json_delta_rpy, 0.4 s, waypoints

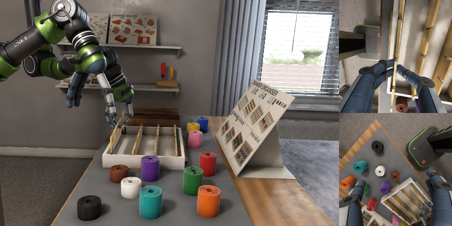R 416 -247 243, 0 0 -100, -82 58 0, 126, tips 0 -75 146, 12 74 147, -12 74 147. L 434 38 114, -11 4 -99, 99 1 -11, 0, tips 0 8 144, 12 -8 146, -12 -8 147. Base. Camera 607 -985 415, 1 97 -24, 100 0 4

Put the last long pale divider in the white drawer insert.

{"right": {"position": {"x": 0.0, "y": 0.1, "z": 0.0}, "index": {"index_x": 0.0, "index_y": -0.1, "index_z": 0.0}, "middle": {"middle_x": 0.0, "middle_y": -0.1, "middle_z": 0.0}}, "left": {"position": {"x": 0.5, "y": -0.1, "z": -5.4}, "rotation": {"roll": 0.0, "pitch": 0.1, "yaw": -0.5}, "thumb": {"thumb_x": 0.0, "thumb_y": -19.0, "thumb_z": -10.0}, "index": {"index_x": 0.0, "index_y": 17.9, "index_z": -9.0}, "middle": {"middle_x": 0.0, "middle_y": 17.8, "middle_z": -8.3}}, "base": {"forward": 0.1, "left": 0.0, "turn_left": 0.0}}
